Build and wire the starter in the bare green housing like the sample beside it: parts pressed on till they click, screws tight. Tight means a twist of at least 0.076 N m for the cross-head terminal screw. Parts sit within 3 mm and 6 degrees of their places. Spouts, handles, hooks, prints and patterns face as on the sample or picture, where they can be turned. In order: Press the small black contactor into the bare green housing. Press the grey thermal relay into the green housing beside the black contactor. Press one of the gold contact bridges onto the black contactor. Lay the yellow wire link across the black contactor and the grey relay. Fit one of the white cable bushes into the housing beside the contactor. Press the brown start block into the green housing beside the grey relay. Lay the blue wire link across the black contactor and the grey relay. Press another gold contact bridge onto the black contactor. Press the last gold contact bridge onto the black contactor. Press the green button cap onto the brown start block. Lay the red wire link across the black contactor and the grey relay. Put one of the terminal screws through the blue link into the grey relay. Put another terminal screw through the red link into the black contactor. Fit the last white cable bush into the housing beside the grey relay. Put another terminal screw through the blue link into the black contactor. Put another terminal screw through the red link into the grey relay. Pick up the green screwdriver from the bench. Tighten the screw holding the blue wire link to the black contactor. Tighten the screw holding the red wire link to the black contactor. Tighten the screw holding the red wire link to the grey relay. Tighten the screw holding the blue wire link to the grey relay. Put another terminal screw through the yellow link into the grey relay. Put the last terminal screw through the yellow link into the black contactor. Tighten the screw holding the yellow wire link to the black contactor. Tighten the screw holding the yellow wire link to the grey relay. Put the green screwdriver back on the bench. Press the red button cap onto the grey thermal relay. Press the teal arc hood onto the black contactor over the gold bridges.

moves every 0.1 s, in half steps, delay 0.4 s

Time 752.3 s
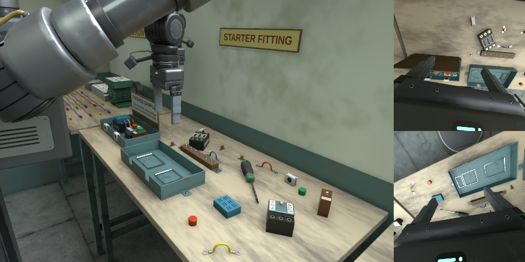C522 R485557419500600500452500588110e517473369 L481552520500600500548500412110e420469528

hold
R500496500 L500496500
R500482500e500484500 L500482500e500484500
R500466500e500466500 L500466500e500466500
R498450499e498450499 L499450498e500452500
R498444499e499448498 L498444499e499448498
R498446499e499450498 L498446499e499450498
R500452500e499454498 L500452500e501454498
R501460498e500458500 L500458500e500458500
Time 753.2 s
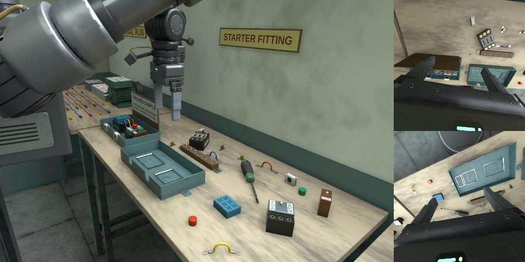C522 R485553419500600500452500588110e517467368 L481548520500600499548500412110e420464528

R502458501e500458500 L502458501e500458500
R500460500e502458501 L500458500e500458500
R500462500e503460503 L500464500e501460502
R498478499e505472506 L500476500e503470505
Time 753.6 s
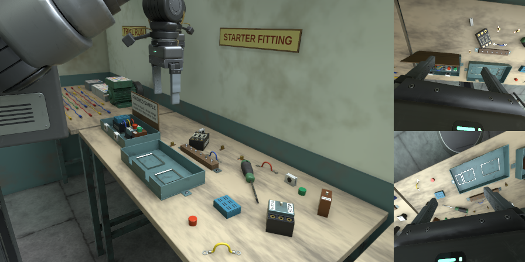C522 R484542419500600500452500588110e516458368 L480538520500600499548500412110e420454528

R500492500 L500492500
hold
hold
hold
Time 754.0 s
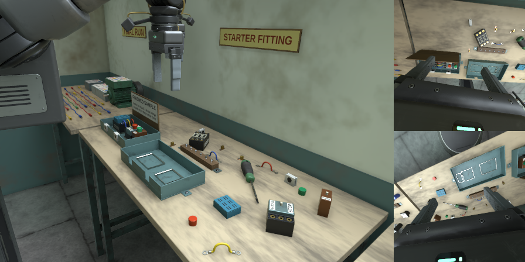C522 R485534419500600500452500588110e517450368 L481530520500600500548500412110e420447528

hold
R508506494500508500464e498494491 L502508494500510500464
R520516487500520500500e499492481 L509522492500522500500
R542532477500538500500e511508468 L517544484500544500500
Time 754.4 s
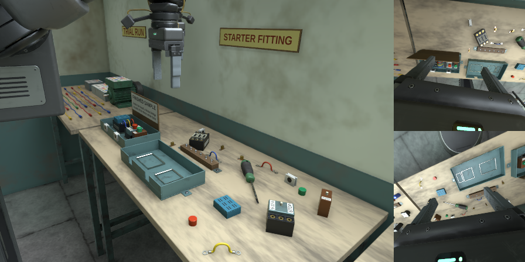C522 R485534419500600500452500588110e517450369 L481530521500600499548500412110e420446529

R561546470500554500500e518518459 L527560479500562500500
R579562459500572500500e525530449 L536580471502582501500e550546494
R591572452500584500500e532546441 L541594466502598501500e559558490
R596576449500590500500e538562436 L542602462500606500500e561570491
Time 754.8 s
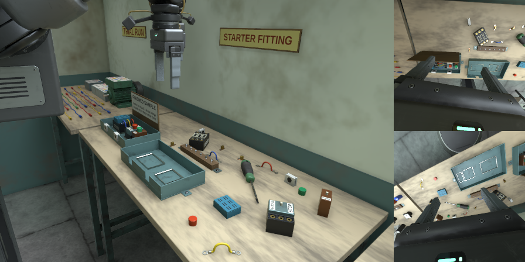C522 R487536418500600500460500592083e517450365 L482532519500600499539499408097e423448528

R599578448500590500500e533568437 L542604462500606500500e561568483
R599578448501592498500 L542604462500608500500e563572477
R597578447501590498500 L542602464500608500500e558572473
R597578447501590498500 L540602464500608500500e557580471
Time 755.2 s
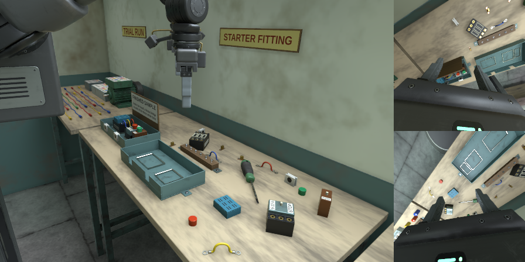C522 R503549410499600500510500600074e523459354 L488549514499600500481500402074e433459526

R599578448501592498500 L542604462500608500500e553586468
R600578450501592498500 L542602464500604500500e548584464
R600578450498592499500e511574464 L539600468501598498500e543584460
R596578451500590500500e507572475 L531586474501582498500e534568462
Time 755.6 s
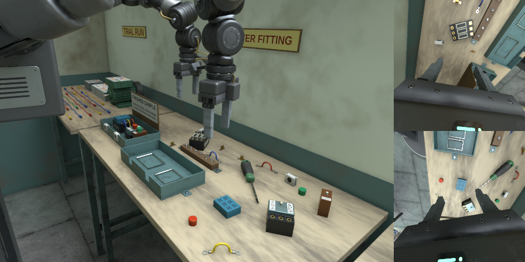C522 R522565399499600500566500575074e528472342 L497569506499600500420499440074e446474521

R588574455501582498500e505564483 L523568480501562498500e522558473
R574566461501570498500 L514546487500538500500e516546482
R556554473501554498500 L506528493500520500500
R536538485501534498500 L502512499
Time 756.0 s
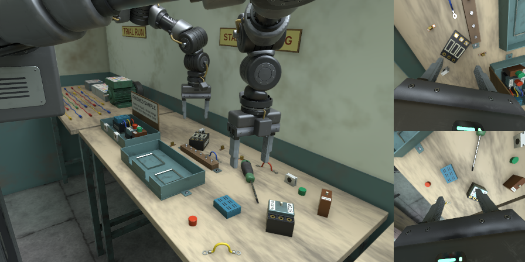C522 R542580389499600500598501521074e530486335 L505590499500600500400500505074e455490513

R518524495501516498500
R506510500
hold
R500500500500500500500
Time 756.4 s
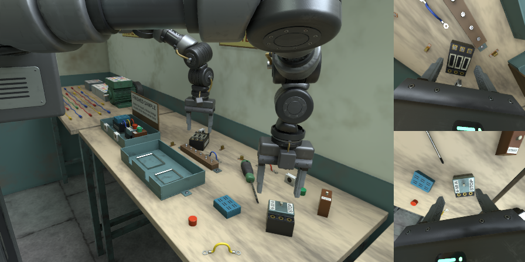C522 R556593381499600500597501477074e531495334 L508598497500600500404499529074e457496510

hold
hold
L499508504498502499500
L500518506
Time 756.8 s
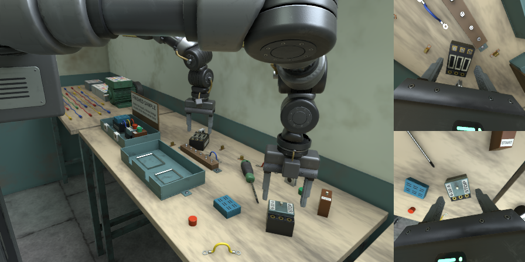C522 R557596381500600500596500472074e531496335 L508599497500600500404500529074e457496510

L500532506
L501538502
L500538500
L502534501e497538497
L500524500e498534499
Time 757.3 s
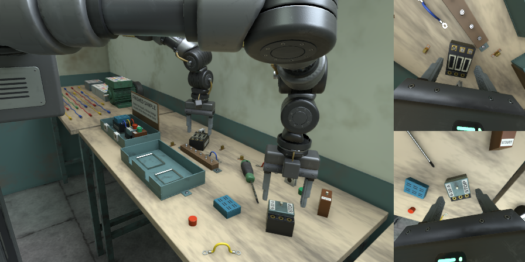C522 R557595381500600500596500472074e531496335 L508602498500600500404500530074e457499510

L499514502
hold
L498502499
hold
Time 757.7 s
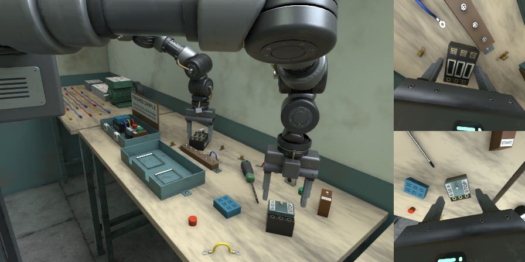C522 R557595381500600500596500473074e531496335 L508609498500600500404500530074e457506509

L500500500500500500460
L500500500500500500460
L500500500500500500460
L498500499500500500460
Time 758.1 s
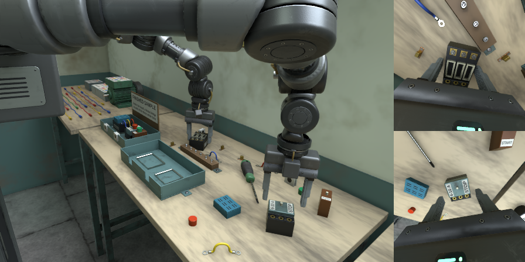C522 R557596381500600500596500473074e531496335 L508609498500600500404500530074e457506509

L500500500500500500490
L500500500500500500490
L500500500500500500490
hold
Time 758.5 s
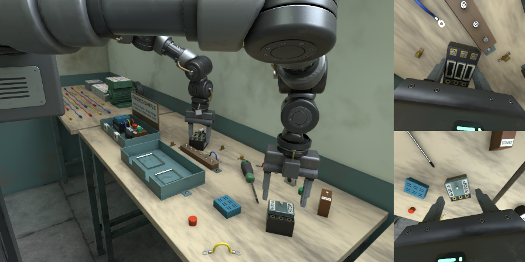C522 R557595381500600500596500473074e531496335 L508609498500600500404500530059e457506509

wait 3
L500490500
L500480500
L500460500
R498498499 L497444497500504500500
L486434490500518500500
L475438480500534500500
L458452465500558500500
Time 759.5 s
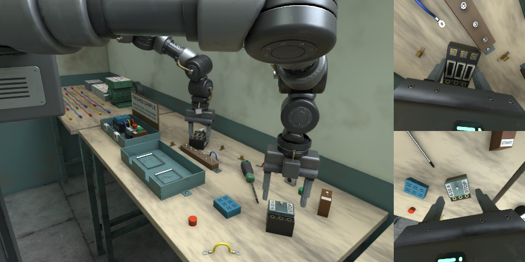C522 R557596381500600500596500473074e531496335 L508607498500600500404500530059e456504510

L445466453500578500500e487448515
L432482440500598500500e493448504
L427488437500608500500e497456497
L424494434499610502500
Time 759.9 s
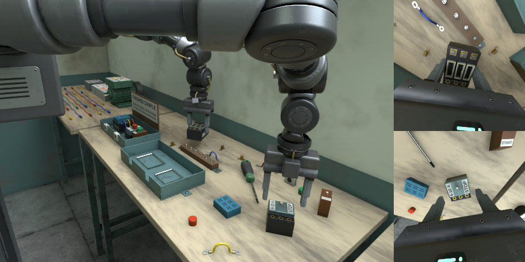C522 R557595381500600500596500473074e531496335 L505595495501600500410501544059e454494514

L424492432499612502500
L422494431499612502500
L422494431500612500500e509492482
L425496436500608500500e512500481
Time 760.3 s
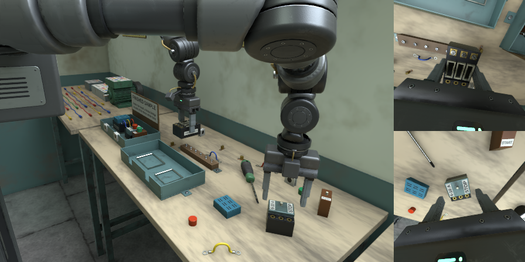C522 R557595381500600500596500473074e531496335 L492592484501600500457500590059e453485515

L430498440500602500500e514500475
L440504449499586502500
L454508459499566502500
L474508476500540500500
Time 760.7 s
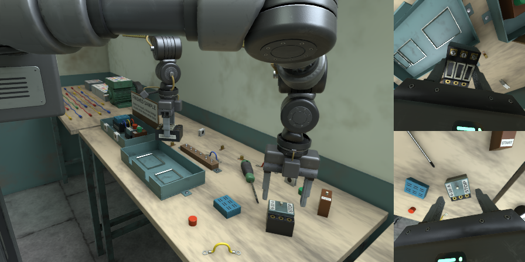C522 R557595381500600500596500472074e531496335 L476591470501600500532500595059e454482512

L485510487500522500500
hold
hold
hold
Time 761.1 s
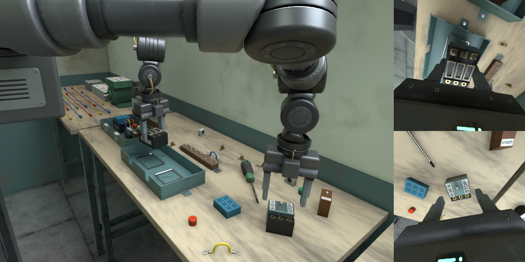C522 R557595381500600500596500473074e531496334 L465592461500600500577500564059e457483507

hold
L499508496
L498518493
L497536495
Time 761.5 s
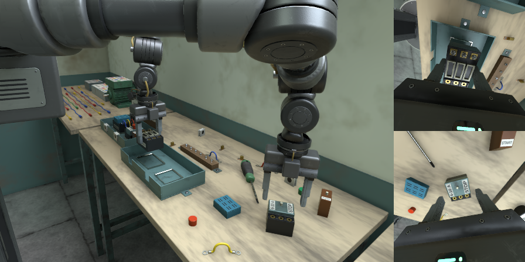C522 R557595381500600500596500473074e531496334 L464593460500600500581500559059e458483506

L501550498e507554498
L500554500e502568507
L500548500e499560510
L498538499
L498528499
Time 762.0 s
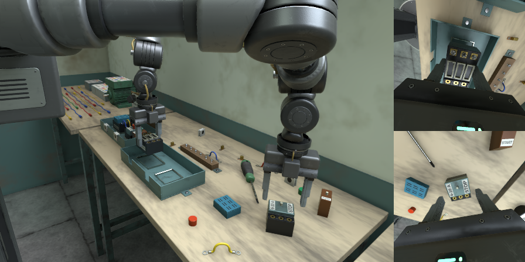C522 R557595381500600500596500473074e531496334 L464598459500600500580500559059e459490505

L498522499
L500520500
L500524500
L498528499
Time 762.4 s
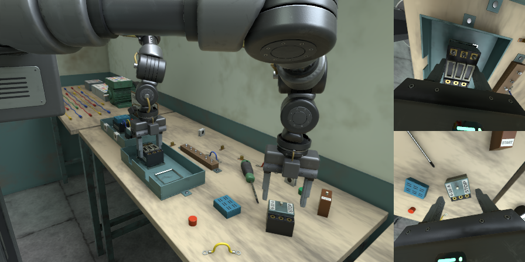C522 R557595381500600500596500473074e531496335 L464607459500600500580500559059e459500506

hold
hold
hold
hold
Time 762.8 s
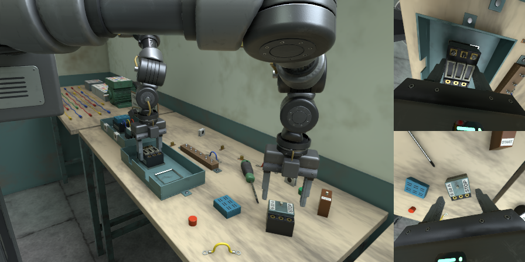C522 R557595381500600500596500473074e531496335 L464608459500600500580500560059e459500507

L498520499
L498512499
L498504499
L498498499
L498496499
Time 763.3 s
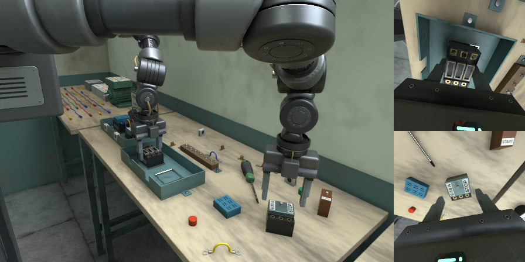C522 R557595381500600500596500473074e531496335 L464608459500600500580500560059e459500507

hold
hold
hold
hold
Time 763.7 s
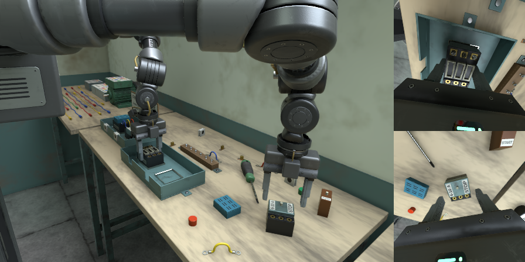C522 R557595381500600500596500472074e531496335 L464608459500600500580500560059e459500507

L498498499
L498500499500500500513
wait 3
R500502500 L500498500
R499512502 L500492500
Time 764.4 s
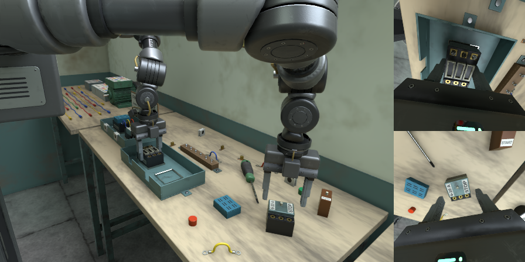C522 R557595381500600500596500473074e531496335 L464608459500600500580500560063e459500507

R497522503498498499500 L500482500
R498536501 L502464501
R498544501 L503448505
R498550499 L508442517500498500500
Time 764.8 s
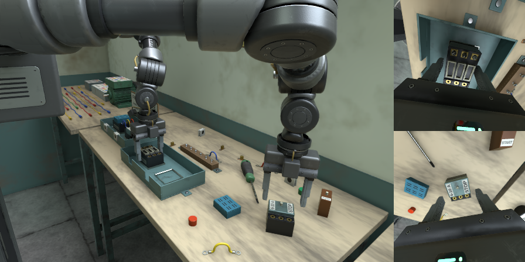C522 R557596381500600500596500473074e531497335 L464608459500600500580500560072e459500507

R500544500 L515448536502496501460
R500532500 L525464564501494502460
R499520502500500500460 L535484587499494502460e461474555
R499508502501500498460 L542504606500492500466e454496566
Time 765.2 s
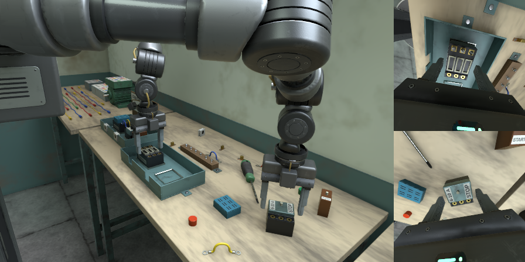C522 R557604381500600499596500473074e531502337 L465599460500600500580500560072e458492509

R499502502500500500460 L546514614501492498500e448524570
R500500500502500501460 L544526607500492500500e456536558
R500500500502500501490 L536532590500494500500
R500500500500500500490 L527536564500496500500e481536523
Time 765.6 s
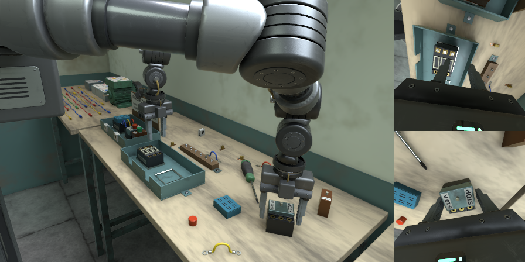C522 R557609381500600499596500473068e531505338 L471595476500600500577500563029e450487519

R501500498500500500490 L515536540e487542517
L507530519e493538508
L503522505
L501512498
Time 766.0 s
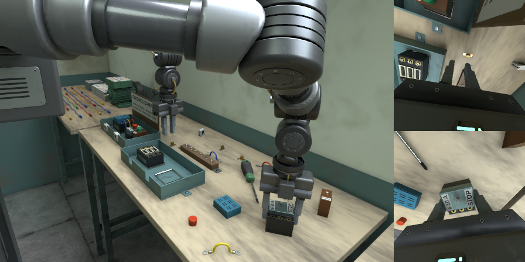C522 R557609381500600500596500473060e531505338 L479600494500600500575501567024e444494528

hold
hold
R498492499
R498482501
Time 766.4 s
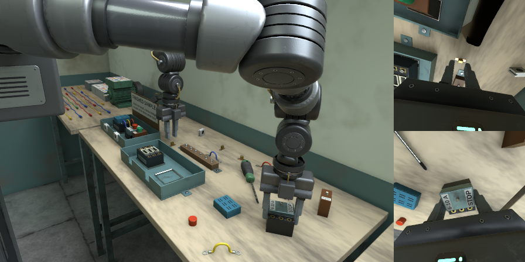C522 R557609381500600500596500473060e531505338 L479605496500600500574501567024e443499528

R494466505500506500500
R486454511500512500500
R466448523500528500500
R447454539500546500500
R424466555500566500500
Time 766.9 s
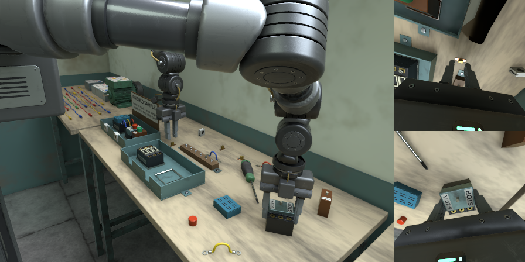C522 R557607381500600500596500473060e531503337 L480605496500600500574500567024e443499529

R405478568500580500500e504504535
R395488573500590500500e505510554
R392488577500596500500e504510566 L500500500500498500500
R391488579500598500500e501500582
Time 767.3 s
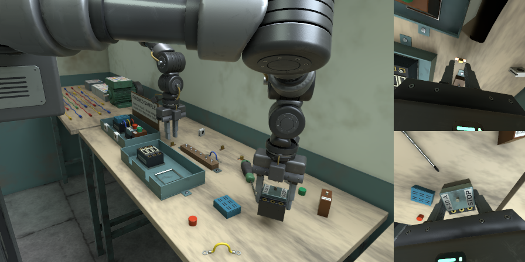C522 R549598387500600500587500451060e531500337 L479605496500600500574500567024e443499529

R390490578499598502500e497496595
R390490578499598502500e492488606
R388490577500598500500e486490613
R390490578500598500500e476482616 Le499506502
